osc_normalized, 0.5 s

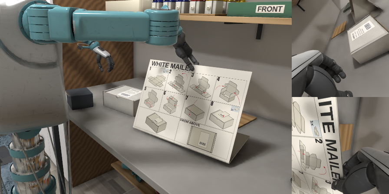R 530 -357 1073, -19 -76 -62, 86 18 -48, 0, tips 15 40 124, 21 51 126, 2 50 124. L 528 290 948, 6 -6 -100, -53 85 -8, 30, tips 15 -24 124, 22 -69 126, 5 -70 126. Base. Camera -166 -930 1269, 60 73 -33, 78 -63 2

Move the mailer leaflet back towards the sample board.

[0.151, 0.031, -0.081, 0.000, 0.000, 0.000, 1.00, -0.010, 0.000, 0.000, 0.000, 0.000, 0.000, 0.002, 0.004, 0.009, 0.000, 0.000, 0.000, 0.000, 0.000, 0.000, 0.36, 0.000, 0.000, 0.000, 0.000, 0.000, 0.000, 0.000, 0.000, 0.000, 0.000, 0.000, 0.000]
